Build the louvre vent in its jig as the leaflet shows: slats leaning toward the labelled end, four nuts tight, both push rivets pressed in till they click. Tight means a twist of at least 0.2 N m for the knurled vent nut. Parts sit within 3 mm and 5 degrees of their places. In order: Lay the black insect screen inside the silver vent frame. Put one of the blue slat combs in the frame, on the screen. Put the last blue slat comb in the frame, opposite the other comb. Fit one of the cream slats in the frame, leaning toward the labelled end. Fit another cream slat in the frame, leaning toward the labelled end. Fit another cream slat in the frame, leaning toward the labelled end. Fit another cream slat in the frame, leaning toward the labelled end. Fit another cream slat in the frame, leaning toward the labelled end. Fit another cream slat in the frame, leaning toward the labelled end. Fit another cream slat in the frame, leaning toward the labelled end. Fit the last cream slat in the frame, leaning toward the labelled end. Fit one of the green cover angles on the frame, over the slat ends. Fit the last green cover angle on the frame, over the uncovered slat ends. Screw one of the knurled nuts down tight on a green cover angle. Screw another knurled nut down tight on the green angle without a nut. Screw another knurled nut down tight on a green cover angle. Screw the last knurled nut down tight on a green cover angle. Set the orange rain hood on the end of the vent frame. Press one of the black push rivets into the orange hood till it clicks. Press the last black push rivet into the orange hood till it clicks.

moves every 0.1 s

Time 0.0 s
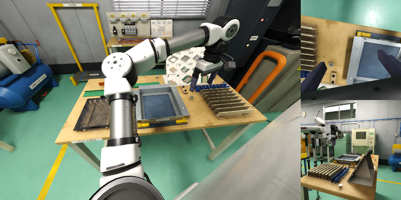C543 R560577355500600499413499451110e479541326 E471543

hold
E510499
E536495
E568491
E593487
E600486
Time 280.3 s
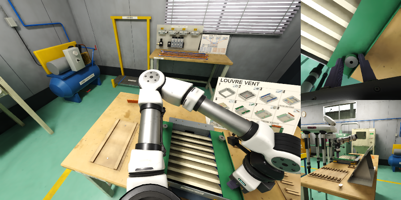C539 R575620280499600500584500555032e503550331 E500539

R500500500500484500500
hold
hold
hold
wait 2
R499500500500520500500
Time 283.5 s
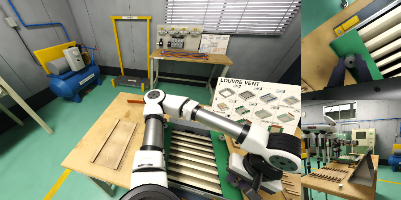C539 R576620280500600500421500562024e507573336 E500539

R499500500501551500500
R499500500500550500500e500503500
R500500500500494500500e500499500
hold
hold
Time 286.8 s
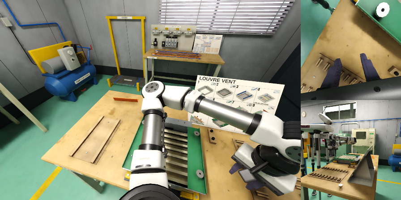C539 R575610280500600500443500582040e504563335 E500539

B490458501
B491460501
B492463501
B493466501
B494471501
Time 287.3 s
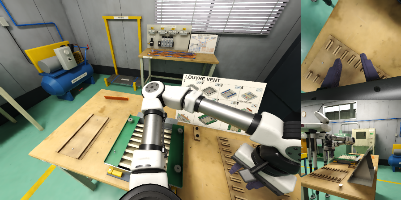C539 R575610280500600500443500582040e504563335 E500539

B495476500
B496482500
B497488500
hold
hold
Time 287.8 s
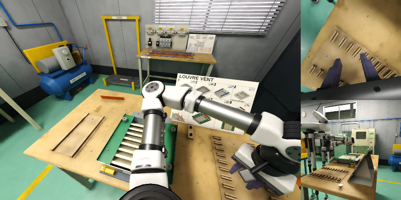C539 R575610280500600500443500582040e506563335 E500539

hold
R507500504500495500500 B500499500
R515501509500489500500
R523501515500483500500
R528502519500479500500
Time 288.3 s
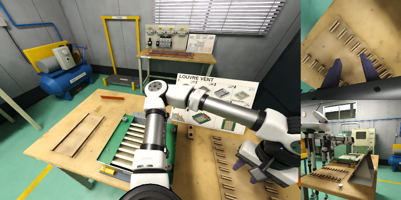C539 R582610284500600500429500571040e508562335 E500539

R536502524500473500500
R543502528500468500500
R550502532500463500500
R554502536500459499500
R557503538501456499500
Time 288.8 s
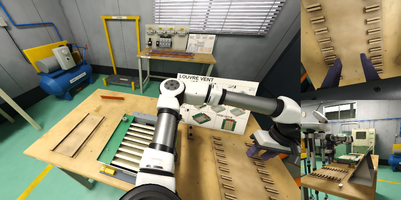C539 R606611300499600499401499515040e521559332 E500539

R558503538501456499500
R559503538500456499500
R558503538500456499500
R555503536500458499500
R551503533501462499500
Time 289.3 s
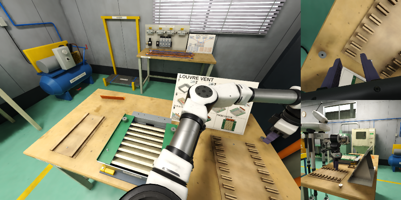C539 R635613319499600499419498442040e544559323 E500539

R545502529501467500500
R539504525501472500500
R530514519501478499500
R521525513501484499500
R511529507501492499500
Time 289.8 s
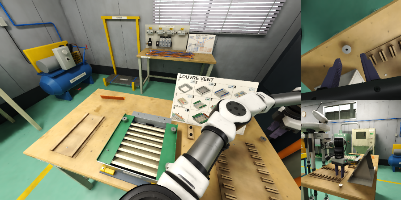C539 R651620330499600499449499414040e564565310 E500539

R504526502
R501515500
R500506500500500500500
hold
hold
hold
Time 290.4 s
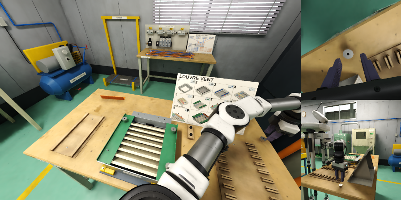C539 R652625330499600500450499414040e564569310 E500539

R502508503
R503516504
R503519504
R502516502
R501514501
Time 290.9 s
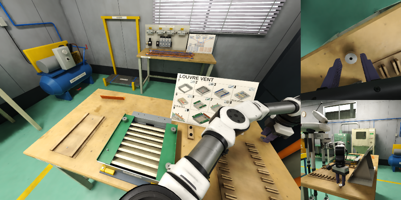C539 R653633331499600500450499414040e566573309 E500539

R501512500
R500507500
R500503499
hold
R500500500500500500460
hold
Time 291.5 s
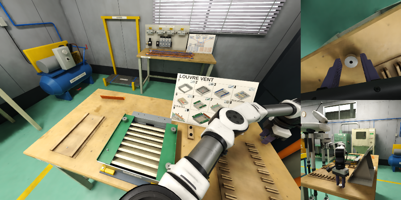C539 R653635331499600500450499414040e566574309 E500539

hold
hold
hold
hold
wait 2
R500488500
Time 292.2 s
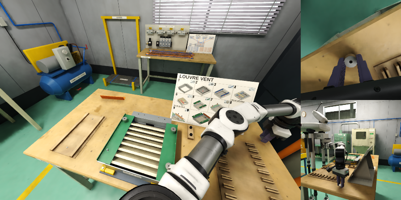C539 R653635331499600500450499414024e566574309 E500539

R500475500
R500459500
R497451499500498500500
R485453499500490500500
R470462499500481500500
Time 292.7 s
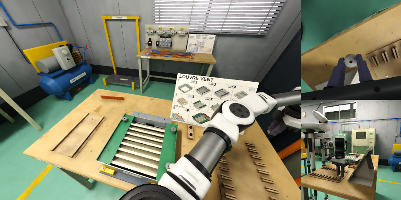C539 R652618331499600500452500412024e564564310 E500539

R454479500500472500500
R444492499499466500500
R435500497499460500500
R430500497499457500500
R427501497499455500500
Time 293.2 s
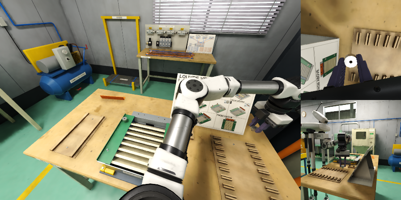C539 R622610330500600501515501401024e532554327 E500539

R427501497498455500500e429494517
R428501497498455501500e430496511
R428501497499455501500e430501506
R428500497499455501500e430501500
R427500497499455500500e428499493
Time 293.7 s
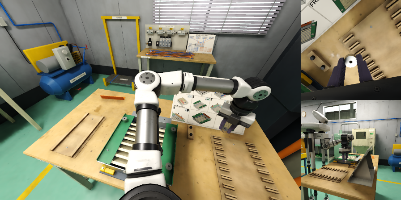C539 R585610328500600500581500441024e495552332 E500539

R427500497499455500500e428505489
R428500496499455501500e429506483
R428501497499455501500e430501474
R428501497499455501500
R428500497500455500500
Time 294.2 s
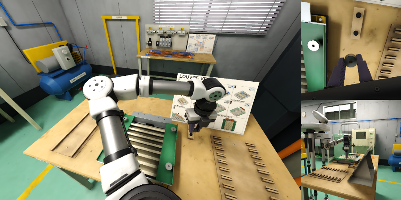C539 R548610327500600500599500517024e458551320 E500539

R428500497500455500500
R428500497499455500500
R428500497499455500500e446498437
R428501497499455501500e452499433
R428501496499455500500e460500429
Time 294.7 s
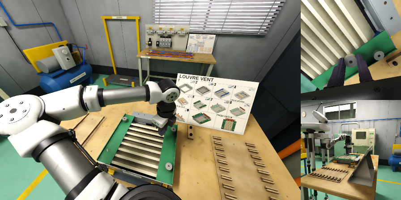C539 R511610325500600500556500583024e428549290 E500539

R428500493500455500500e467500424
R428500490500456500500e476501424
R430500487499457501500e484499426
R434500485499458501500e491499430
R441500483500461501500
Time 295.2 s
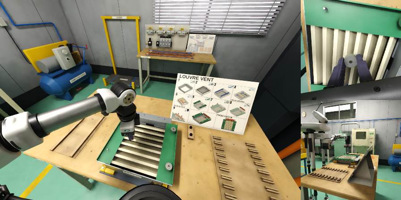C539 R479610320501600499490501599024e417549251 E500539

R449500483500466500500
R458500484500472500500
R467502487500478500500
R478508491500485501500
R487512495500492500500
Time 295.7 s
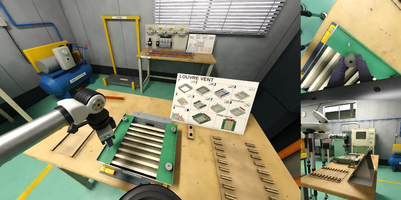C539 R456611312501600500440501580024e418549230 E500539

R495510499500497500500
R498504500
hold
hold
hold
R497502496
